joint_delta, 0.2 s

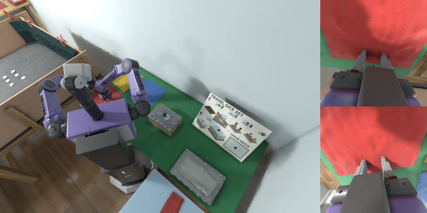R joints 115 3 49 99 -49 -60 58, 429 15 13, 1 0 -100, 57 -82 0, 44. L joints 110 13 40 74 -34 -66 -87, 580 123 13, 0 -1 -100, -58 82 0, 44. Torso joints 680. Base. Camera -464 -249 1146, 53 -11 -84, -27 -96 -4

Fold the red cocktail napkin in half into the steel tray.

R498499499498499501499501 L498500500499500501499500 B500500500
